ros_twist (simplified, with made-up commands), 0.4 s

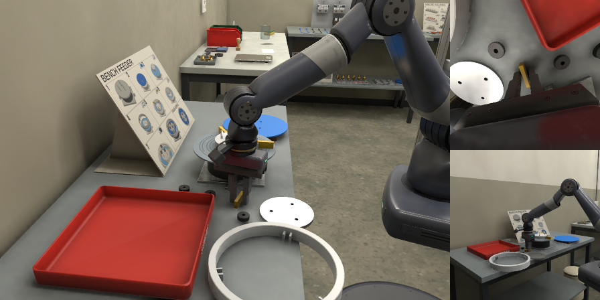R 486 318 15, 0 0 -100, 100 5 0, 20. Camera 216 1001 479, 37 -83 -42, -91 -42 1

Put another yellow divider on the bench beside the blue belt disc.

twist: {linear: {x: 0.000, y: -0.001, z: 0.068}, angular: {x: 0.00, y: 0.00, z: -0.09}}
gripper: {position: 0.020}
